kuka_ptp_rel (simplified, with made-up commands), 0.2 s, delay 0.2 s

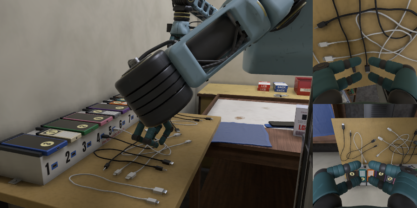R joints 77 61 -61 130 93 -106 -23, 375 -205 1125, 7 0 -100, -1 100 0, 12, tips 19 -14 109, 19 14 109, -19 15 109, -19 -14 109. L joints 45 45 -74 122 52 -90 149, 350 121 894, 4 -2 -100, -23 -97 1, 12, tips 19 14 108, 19 -14 108, -19 -13 108, -19 14 108. Torso joints 782. Base. Camera 79 779 1199, 36 -90 -24, -93 -37 -1

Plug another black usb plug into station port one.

R: GRIP(12.8)
L: PTP_REL {A1 -0.09, A2 0.11, A3 0.11, A4 0.07, A5 0.03, A6 0.11, A7 0.15}
L: GRIP(13.9)
